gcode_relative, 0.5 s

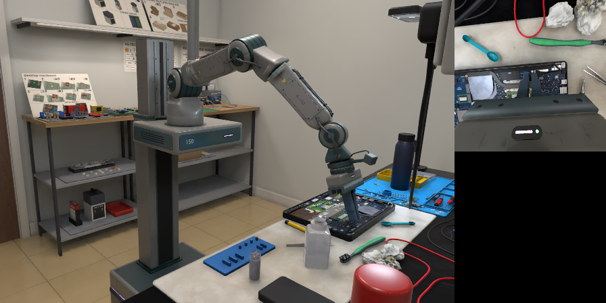R 778 7 38, 35 1 -93, 1 -100 -1, 5. Base. Camera 1150 -848 409, -69 69 -23, 70 71 2

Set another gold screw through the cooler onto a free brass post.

G91 G1 X-0.7 Y-0.1 Z-3.1 A0.0 B0.0 C0.0 S6.8
